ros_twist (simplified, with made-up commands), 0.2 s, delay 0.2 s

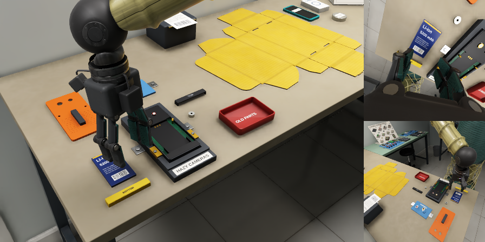R 677 181 71, -14 -5 -99, 40 -92 -1, 60. Base. Camera 205 328 536, 67 -37 -64, -48 -88 1

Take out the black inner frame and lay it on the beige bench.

twist: {linear: {x: -0.020, y: -0.124, z: 0.005}, angular: {x: 0.15, y: -0.11, z: 1.43}}
gripper: {position: 0.025}
cmd_vel: {linear: {x: 0.000, y: 0.000}, angular: {z: 0.00}}
